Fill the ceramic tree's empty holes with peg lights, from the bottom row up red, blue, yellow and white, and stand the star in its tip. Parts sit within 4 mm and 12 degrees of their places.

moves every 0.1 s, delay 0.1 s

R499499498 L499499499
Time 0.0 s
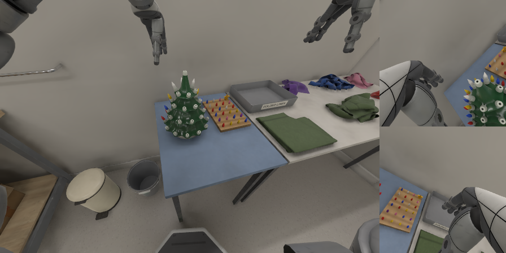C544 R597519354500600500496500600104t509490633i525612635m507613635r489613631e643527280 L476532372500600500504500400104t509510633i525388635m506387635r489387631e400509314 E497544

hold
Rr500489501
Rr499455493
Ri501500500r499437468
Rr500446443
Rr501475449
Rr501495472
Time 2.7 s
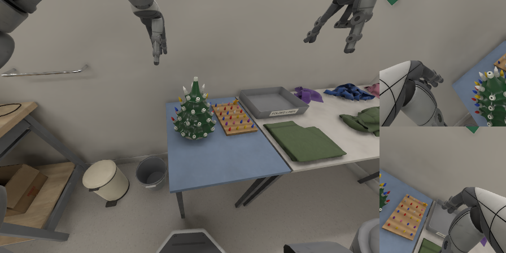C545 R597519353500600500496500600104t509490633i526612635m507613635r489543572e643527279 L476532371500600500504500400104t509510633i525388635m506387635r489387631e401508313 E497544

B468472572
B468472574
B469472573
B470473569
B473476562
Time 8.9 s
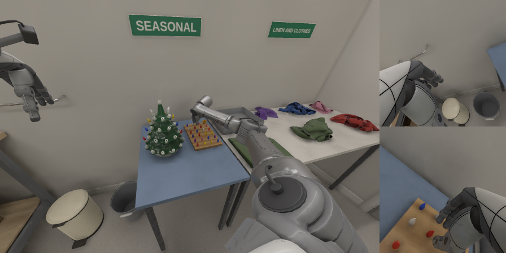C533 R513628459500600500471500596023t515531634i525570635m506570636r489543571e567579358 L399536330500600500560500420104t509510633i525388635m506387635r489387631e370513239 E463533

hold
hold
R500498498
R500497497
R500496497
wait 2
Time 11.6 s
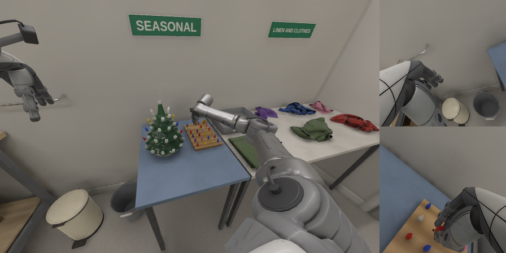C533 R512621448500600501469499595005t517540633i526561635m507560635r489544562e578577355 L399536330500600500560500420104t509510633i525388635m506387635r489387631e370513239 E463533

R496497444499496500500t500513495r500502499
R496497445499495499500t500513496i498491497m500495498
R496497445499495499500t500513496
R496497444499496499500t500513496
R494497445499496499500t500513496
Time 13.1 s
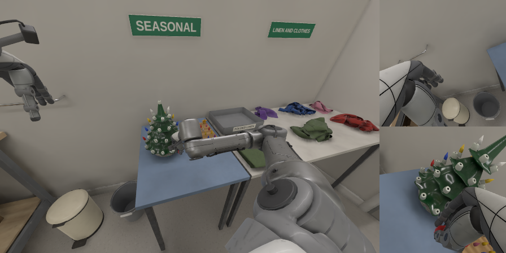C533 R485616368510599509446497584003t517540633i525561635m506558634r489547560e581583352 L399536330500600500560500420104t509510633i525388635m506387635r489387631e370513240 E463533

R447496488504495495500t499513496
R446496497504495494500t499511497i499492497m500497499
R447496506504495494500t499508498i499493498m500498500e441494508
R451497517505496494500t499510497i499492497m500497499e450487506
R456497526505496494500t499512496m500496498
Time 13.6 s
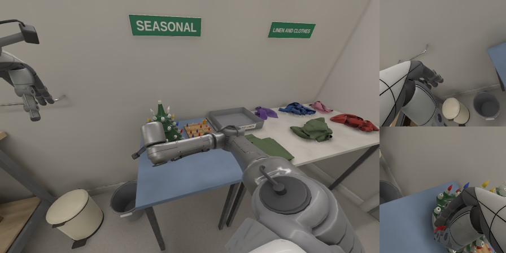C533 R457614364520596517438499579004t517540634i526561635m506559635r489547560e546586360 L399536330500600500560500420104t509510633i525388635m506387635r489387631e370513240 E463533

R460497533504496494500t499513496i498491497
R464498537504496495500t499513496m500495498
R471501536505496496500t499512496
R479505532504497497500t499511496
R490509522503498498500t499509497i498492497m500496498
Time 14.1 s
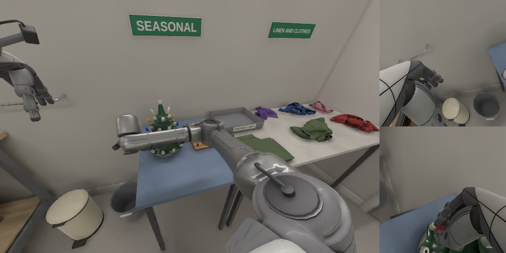C533 R436613382531591526433501574003t517540634i526561635m507558635r489547560e525579360 L399536330500600500560500420104t509510633i525388635m506387635r489387631e371513240 E463533

R499511512t498507498i498493498m500497499
R503508505t498507498i498494498m500498499
Rt498504499i499495498m500499500
Rt499503499i499496499m501500500r500499501
Rt499503499i499497499r500499502
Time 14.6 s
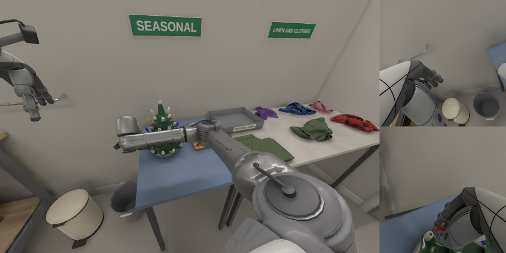C533 R433617389532590529432501573005t517539634i526561635m507559635r489547560e523580360 L399536330500600500560500420104t509510633i525388635m506387635r489387631e370513240 E463533

Rt499503499r500499503
Rt499503499m499500500r500499503
R501499500t499504499
R502500500t499504499
Rt499503499r500500501
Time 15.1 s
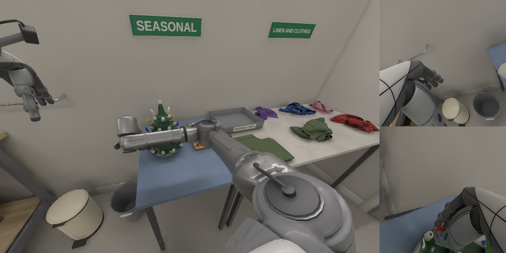C533 R433617389532590529432500573006t517538634i526561636m507559635r489545564e523580360 L399536330500600500560500420104t509510633i525388635m506387635r489387631e370513240 E463533

Rt499504499
Rt499504499
Rt499504499
Rt499504499
R500500500499501499500t499504499
R500502501498502497500t499504499
R499503502497502496500t499503499
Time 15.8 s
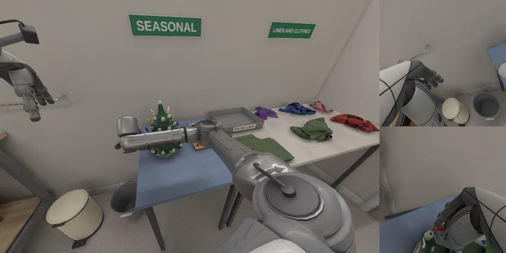C533 R433618389533590528432501573005t517539634i526561636m506559635r489545565e523580360 L399536330500600500560500420104t509510633i525388635m506387635r489387631e370513240 E463533

R500504502497502496500t499503499
R502506502498502498500t499503499e495499499
R503506501t499503499e499500500
R503505501500500500500t499504499
R503504500t499504499
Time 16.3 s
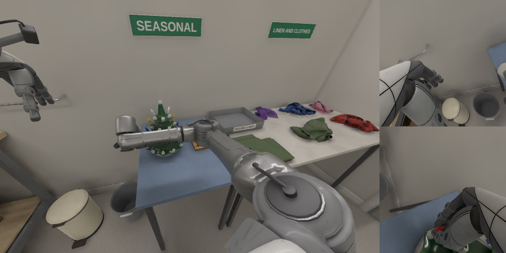C533 R434621390538589523435508575005t517539634i526561636m506559635r489545565e521580359 L399536330500600500560500420104t509510633i525388635m506387635r489387631e371513240 E463533

Rt499504499m500499500r500500499
Rt499504499i499496498
Rt499504499
Rt499504499
R501500500t499504499
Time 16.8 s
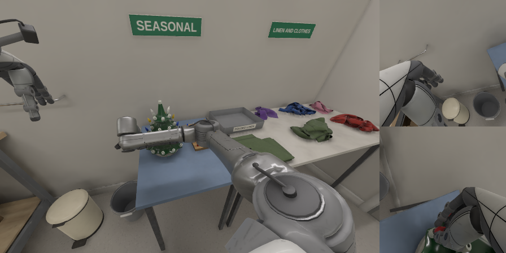C533 R434622391538589523435508575005t517539634i526561635m506559636r489545564e521580359 L399536330500600500560500420104t509510633i525388635m506387635r489387631e371513240 E463533

R502502500t499505498m500499499
R502503500t500503499i500498499
R502502500t500499500i500499500m500500501
R502501500i500501500m500501500
Rt500499500m500501500
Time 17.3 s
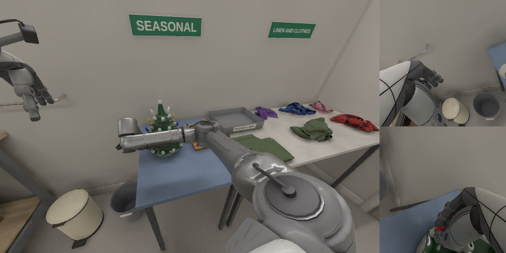C533 R435624391538589523435508575006t517538634i526561635m506559635r489545564e522581359 L399536330500600500560500420104t509510633i525388635m506387635r489387631e371513240 E463533

Rt500499500i500501500m500502500
Rt500498500i500501500m500502500
R499496498t499495500i500505500m500507500
R497490497t499493500i500509500m500511500r500499503
R495481492t499496500i500507500m500509500r500499505
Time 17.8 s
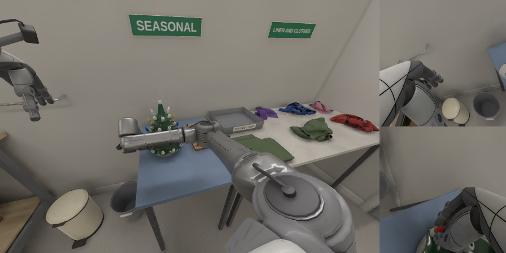C533 R435623391538589523435508575011t516535634i526564635m506562635r489545564e522581359 L399536330500600500560500420104t509510633i525388635m506387635r489387631e370513240 E463533

R494472486499500501500i500503500r500499506
R503473478498499502500
R519484467496498504500
R533496462495498506500r500500501e534509504
R539501463494497506500e541510503
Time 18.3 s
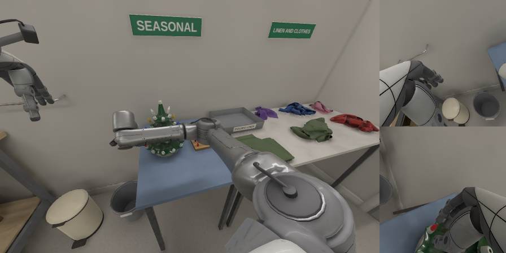C533 R437613381534591521433508574023t515531634i526570635m506571635r489544570e524579360 L399536330500600500560500420104t509510633i525388635m506387635r489387631e371513240 E463533

R543502466494497506500e545511501
R546503470494497506500
R549504478494497505500
R552503487494497505500
R554503496494497505500
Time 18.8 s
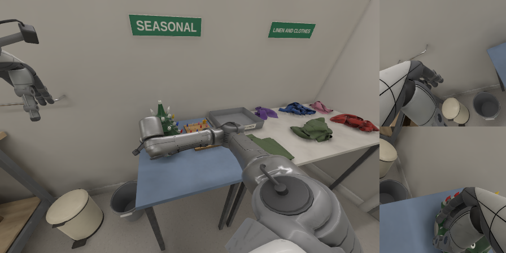C533 R459614364521597515428505569023t515531634i526570635m506571635r489544571e551584360 L399536330500600500560500420104t509510633i525388635m506387635r489387631e370513240 E463533

R555504504495497505500
R553504511495497505500
R550503518496497504500e567470476
R547503525496496504500
R543503531497496504500
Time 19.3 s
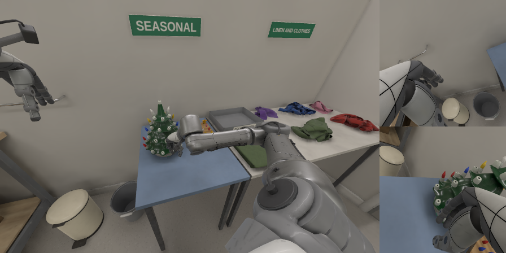C533 R487616368511599507423504564023t515531634i526570635m506571635r489544571e590575350 L399536330500600500560500420104t509510633i525388635m506387635r489387631e370513240 E463533

R537502536498497503500
R531502541498497503500
R525503545498497503500
R519503548498497502500
R512502550499497502500
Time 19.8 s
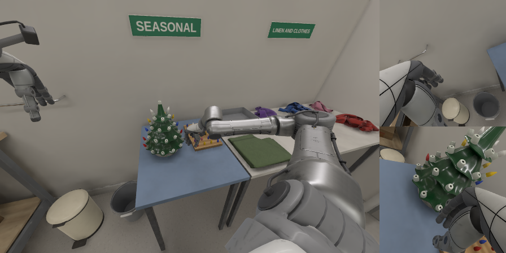C533 R506619389504600502419502558023t515531634i526570635m506571635r489544571e607559340 L399536330500600500560500420104t509510633i525388635m506387635r489387631e370513240 E463533

R506502551500497502500
R501502551500497501500
R497502551500496500500
R494502551501496500500
R491502550501497500500
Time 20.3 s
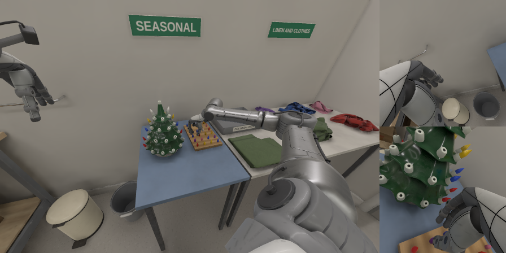C533 R509621418501600499415501552023t515531634i526570635m506571635r489544571e597565347 L399536330500600500560500420104t509510633i525388635m506387635r489387631e370513240 E463533

R489505547501497500500
R489508542501497500500
R492511530
R495512515501499499500
R497508504
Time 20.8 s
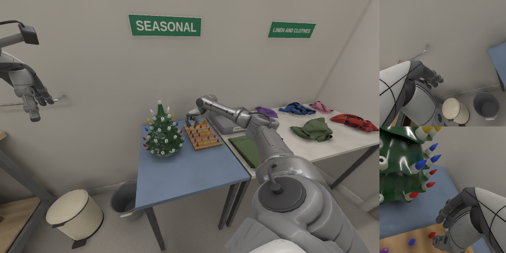C533 R505625442499600499412500548023t515531634i526570635m506571635r489544571e574573357 L399537330500600500560500420104t509510633i525388635m506387635r489387631e370513239 E463533

R499503499
hold
hold
hold
hold
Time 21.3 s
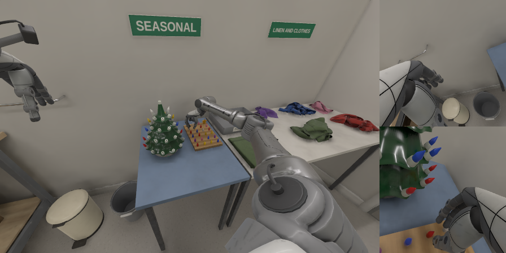C533 R505627444500600500412500547023t515531634i526570635m506571635r489544571e572574358 L399536330500600500560500420104t509510633i525388635m506387635r489387631e370513239 E463533

R499498498
hold
R499498497
hold
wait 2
R500504499
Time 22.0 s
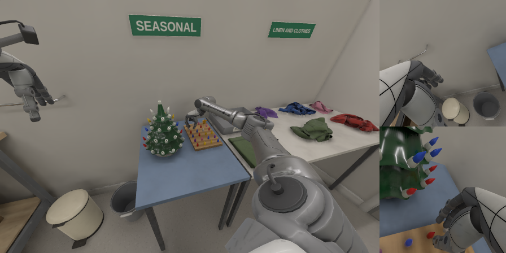C533 R504627444500600500412500547023t515531634i526570635m506571635r489544571e572574358 L399536330500600500560500420104t509510633i525388635m506387635r489387631e370513239 E463533

R500510499t500502500i500499500m500498500
R500516499t501505500i500496500m500495500
R500518499
R500516498t501504500i500496500m501495500
R500511498t501504500i500495500m501495500
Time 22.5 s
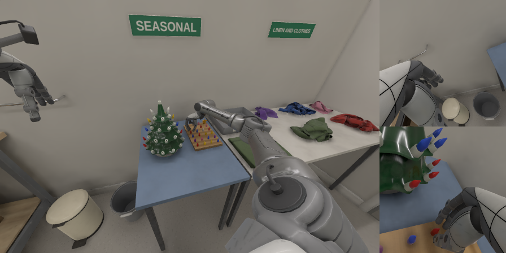C533 R504634444500600499412500547016t516535634i526567635m506567635r489544571e570578358 L399536330500600500560500420104t509510633i525388635m506387635r489387631e370513239 E463533

R500506498t501504500m500495500
Rt500499500i499500500m500499500
Rt500505498i499498499m500497498
Rt501510497i499495499m500496498r500500497
Rt501509497
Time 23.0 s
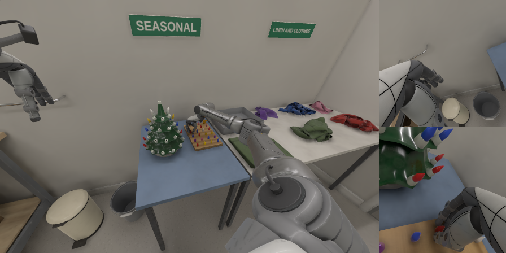C533 R504638444500600500412500547008t517538634i525564635m507562635r489544571e570580357 L399536330500600500560500420104t509510633i525388635m506387635r489387631e370513240 E463533

R500497499t500509497i499495498m499496498r500500497
R500491499t500509497i499494497r500500497
R500484498t500510497m500496498r500500497
R500471495t500509497i499493498r500500497
R501461489t500509497i498493498r500501497e513481500
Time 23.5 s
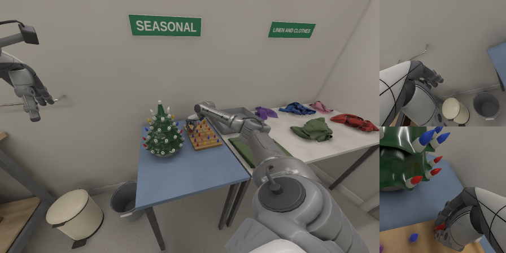C533 R505635444500600500412500547004t517541633i526563635m506559634r489544566e570578358 L399536330500600500560500420104t509510633i525388635m506387635r489387631e370513239 E463533

R506465473501499500500t500510497r500501497
R509476458501498500500t500511496i498492497m499496499r500501497
R510487449500498500500t501513496i498491497
R509493445500497500500t501513495r500501498
R508496445501497500500t500514495i498490496m500496498
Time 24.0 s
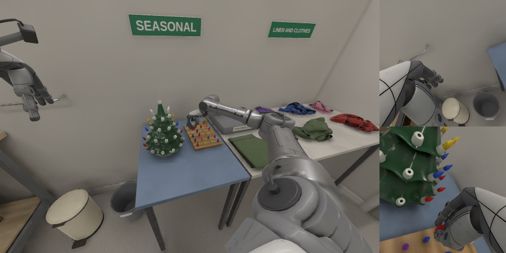C533 R508620428501600502411500546003t517542633i526563635m506559634r489545562e589568352 L399536330500600500560500420104t509510633i525388635m506387635r489387631e370513240 E463533

R506496445501497499500t500513495r500502499
R501496444502497499500t500513495
R496496445502497499500t500513496
R489496446503498499500t500513496
R482496447503498499500t500513496m500497499
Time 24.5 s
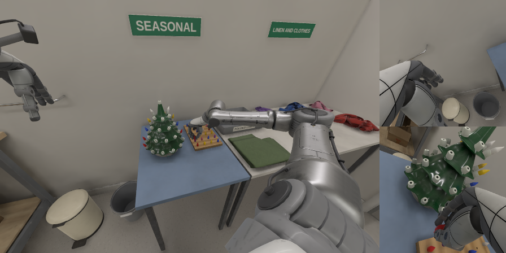C533 R509618399502600507409499541002t517542633i526563635m506558634r489547560e606557341 L399536330500600500560500420104t509510633i525388635m506387635r489387631e370513240 E463533

R474496451504497499500t500513495
R468496456505497498500t500513495
R461496462505497498500t500513495
R456496467506497498500t500513495
R452496472506497497500t500513495
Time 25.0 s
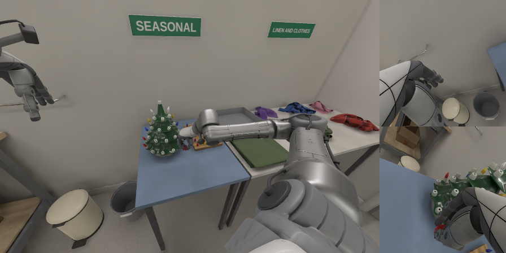C533 R494616375505599516407499537003t517542633i526563635m506558634r489547560e602566343 L399536331500600500560500420104t509510633i525388635m506387635r489387631e370513240 E463533

R450495477507497497500t500513495
R448495487508497497500t500513495i498489496
R447496497508498497500t499513495
R449496508508498497500t499513495
R452497516508498497500t499513495e447503512
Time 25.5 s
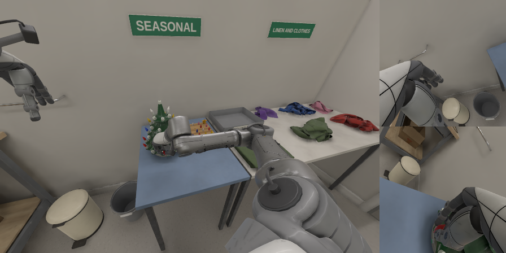C533 R466614367510595530405500532002t517542633i526563635m506558634r489547560e571584356 L399536330500600500560500420104t509510633i525388635m506387635r489387631e370513240 E463533

R459501519507498498500t499513495
R468505519506498499500t499513495
R482509516504499499500t499513495
R494511511t499513495
R501507505t499513495
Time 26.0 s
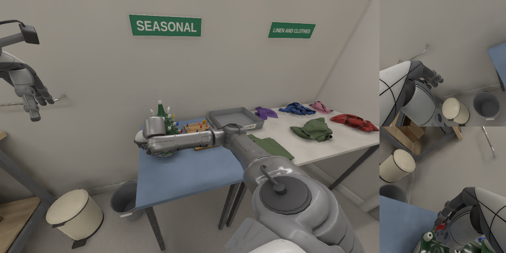C533 R447616376514590541404501530002t517542633i526563635m506558634r489547560e550585360 L399536330500600500560500420104t509510633i525388635m506387635r489387631e371513240 E463533

R502502501t499513495
Rt499513495
Rt499513495i497489496
Rt499513495
Rt499513495
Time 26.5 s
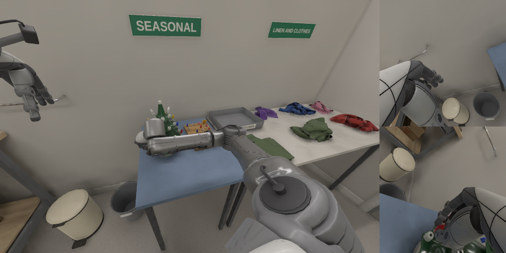C533 R447618378513590541404501529002t517542633i526563635m506558634r489547560e550587359 L399536330500600500560500420104t509510633i525388635m506387635r489387631e370513240 E463533

R501499500t499513495
R501499500t499513495
Rt499513495
Rt499513495
Rt499513495m500498499
Rt499513495
R501501499t499513495
R501503500t498513495
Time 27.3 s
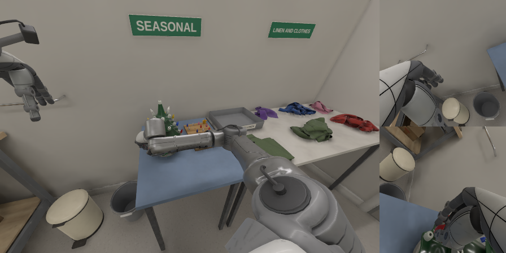C533 R447618378513590541404501529003t517542633i526563635m506558634r489547560e551587359 L399536330500600500560500420104t509510633i525388635m506387635r489387631e370513240 E463533

R502505501t498513495
R502507502t498513495
R502507502t498513495
R501506501t498513495
R501503501t498513495
